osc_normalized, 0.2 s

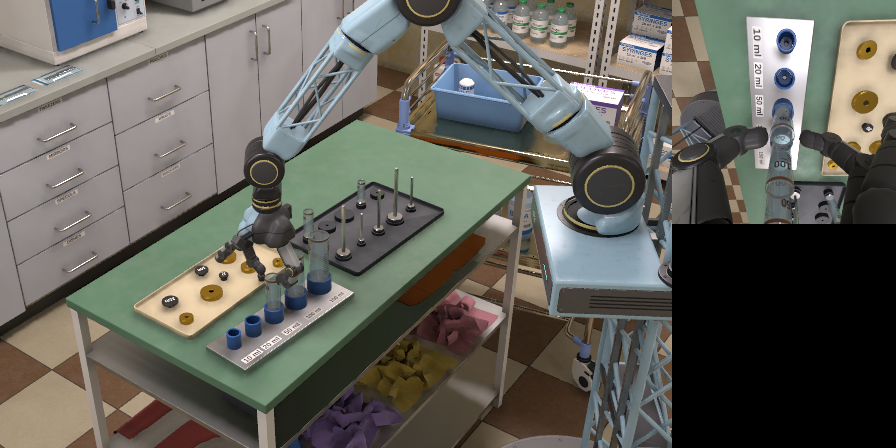R 722 10 128, -1 0 -100, 80 -60 0, 37, tips 0 -31 158, 30 124 157, 0 29 161, -30 124 157. Camera 464 1643 1300, 6 -84 -53, -100 -7 0

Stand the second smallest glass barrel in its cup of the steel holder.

[0.001, 0.000, 0.008, 0.000, 0.000, 0.000, 0.50, 0.000, 0.000, 0.000, 0.000, 0.000, 0.000, 0.000, 0.000, 0.000, 0.000, 0.000, 0.000]
